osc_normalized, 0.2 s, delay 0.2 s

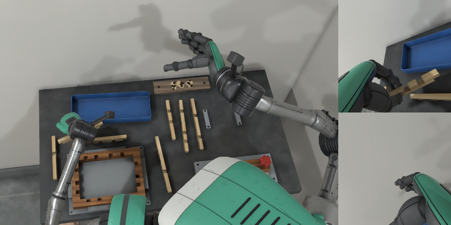R 437 125 608, 22 94 -25, 97 -25 -7, 96, tips 15 -12 123, 21 106 124, 4 106 125, -13 107 122, -28 104 102. L 449 423 89, 0 0 -100, -77 -63 0, 8, tips 15 -36 125, 24 -58 126, 6 -60 125, -10 -40 59, -21 -39 54. Base. Camera -225 154 1459, 50 -2 -87, 7 -100 6

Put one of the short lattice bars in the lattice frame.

[0.000, 0.000, 0.000, 0.000, 0.000, 0.000, -1.00, 0.000, 0.000, 0.000, 0.000, 0.000, 0.000, 0.000, 0.000, 0.000, 0.000, 0.000, 0.000, 0.000, 0.000, 0.000, -0.109, -0.125, 0.001, 0.005, -0.010, -0.482, 1.00, 0.000, 0.000, 0.000, 0.000, 0.000, 0.000, 0.000, 0.000, 0.000, 0.000, 0.000, 0.000, -0.002, -0.006, -0.006, 0.000, 0.000, 0.000]
